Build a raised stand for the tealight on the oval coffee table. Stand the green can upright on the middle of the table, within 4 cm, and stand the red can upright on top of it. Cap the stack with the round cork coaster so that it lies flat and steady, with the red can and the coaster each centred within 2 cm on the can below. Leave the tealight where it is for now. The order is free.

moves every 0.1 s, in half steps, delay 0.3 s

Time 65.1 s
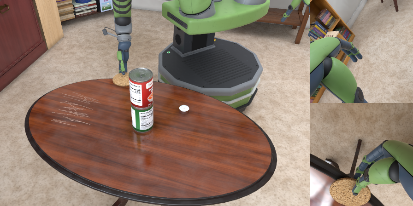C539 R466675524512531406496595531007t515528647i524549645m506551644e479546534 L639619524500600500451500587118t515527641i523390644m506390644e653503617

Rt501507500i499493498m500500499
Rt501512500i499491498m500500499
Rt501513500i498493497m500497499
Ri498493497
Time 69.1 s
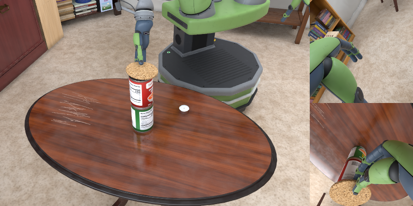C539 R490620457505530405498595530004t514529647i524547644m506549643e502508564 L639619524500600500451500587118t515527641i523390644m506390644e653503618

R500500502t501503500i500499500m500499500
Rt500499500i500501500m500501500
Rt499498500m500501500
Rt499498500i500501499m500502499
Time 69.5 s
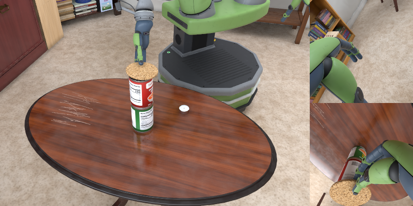C539 R490620457505530405498595530004t515529647i524547645m506549644e502508564 L639619524500600500451500587118t515527641i523390644m506390644e653503618

R501498506t500498500i500502499m500503500
R501498524t500494500i500507499m500508500
R498496548t500488500i499516500m500513501
R494490577t500483499i499519500m500516500
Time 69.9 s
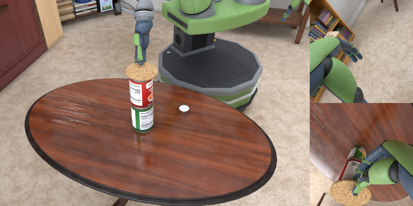C539 R489620457505530405498595530008t514527647i524549644m506551643e502508564 L639619524500600500451500587118t515527641i523390644m506390644e653503618

R494484595t501481498i499520500m500517500
R495476608500500500500t501481498i500518500m500517500
R495470610t500482497i500517500m500518500e552464579
R495466610t500482499i500517500m500518500
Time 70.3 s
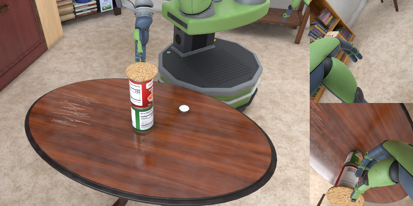C539 R489619469505530405498595530045t515510646i523569644m506569644e504504573 L639619524500600500451500587118t515527641i523390644m506390644e653503618

R495466608t500483499i500517500m500518500
R497468597t500483498i500518500m500517500
R497472579t500483496i500518500m500517500
R499482549t500489497i500513500m500513500
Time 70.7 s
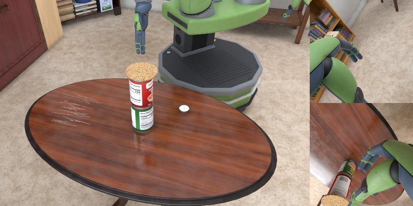C539 R488613489505530405498595530089t515488645i523591644m507592644e515498587 L639619524500600500451500587118t515527641i523390644m506390644e653503617

hold
hold
hold
hold
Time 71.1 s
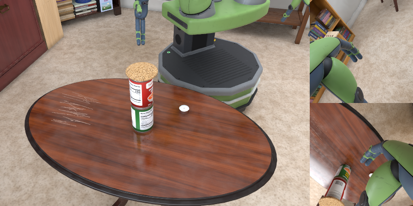C539 R487610499505530405498595530118t515475642i523610644m507610644e522496595 L639619524500600500451500587118t515527641i523390644m506390644e653503617

hold
hold
hold
hold
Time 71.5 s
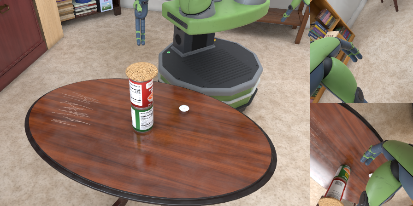C539 R487610499505530405498595530118t515473641i523610644m507610644e522496595 L639619524500600500451500587118t515527641i523390644m506390644e653503617

hold
hold
hold
hold
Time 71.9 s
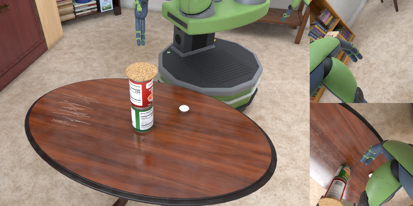C539 R487610499505530405498595530118t515473641i523610644m507610644e522496595 L639619524500600500451500587118t515527641i523390644m506390644e653503617

hold
hold
hold
hold
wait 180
done
